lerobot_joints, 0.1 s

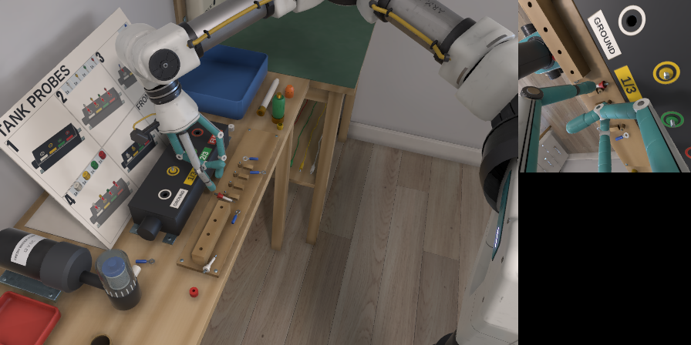R joints 111 28 -109 92 119 -89 109, 556 -108 60, -34 -2 -94, 61 -77 -20, 42, tips 0 -20 200, -37 -21 155, -17 10 200. Torso joints 260. Base. Camera 204 397 741, 29 -61 -73, -90 -44 1
{"j1.pos": 111.2, "j2.pos": 27.7, "j3.pos": -109.2, "j4.pos": 92.5, "j5.pos": 118.9, "j6.pos": -88.7, "j7.pos": 109.2, "grip.pos": 24, "thumb_x.pos": 0.0, "thumb_y.pos": -20.2, "thumb_z.pos": 199.9, "index_x.pos": -37.0, "index_y.pos": -21.0, "index_z.pos": 154.7, "middle_x.pos": -17.1, "middle_y.pos": 10.4, "middle_z.pos": 199.7, "t1.pos": 259.9, "forward.pos": 0.0, "left.pos": 0.0, "turn_left.pos": 0.0}

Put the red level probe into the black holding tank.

{"j1.pos": 109.1, "j2.pos": 27.8, "j3.pos": -111.2, "j4.pos": 93.8, "j5.pos": 117.0, "j6.pos": -85.2, "j7.pos": 109.5, "grip.pos": 24, "thumb_x.pos": 0.0, "thumb_y.pos": -20.3, "thumb_z.pos": 199.9, "index_x.pos": -38.0, "index_y.pos": -22.0, "index_z.pos": 152.7, "middle_x.pos": -17.2, "middle_y.pos": 10.3, "middle_z.pos": 199.6, "t1.pos": 260.9, "forward.pos": 0.0, "left.pos": 0.0, "turn_left.pos": 0.0}
